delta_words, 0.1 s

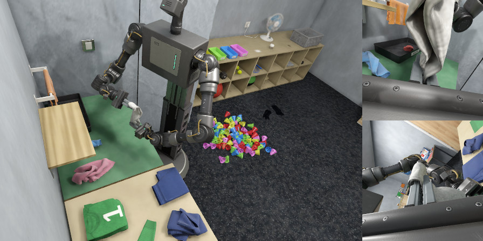R -155 908 1016, 82 0 -58, -38 76 -53, 5. L -158 1076 1045, -82 0 57, 57 0 82, 4. Base. Camera 2058, 10 69 72, 99 -15 0

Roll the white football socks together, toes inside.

R right 0 tipaway 8 tipright 6 close 5 L left 1 up 4 near 1 tipaway 0 close 4
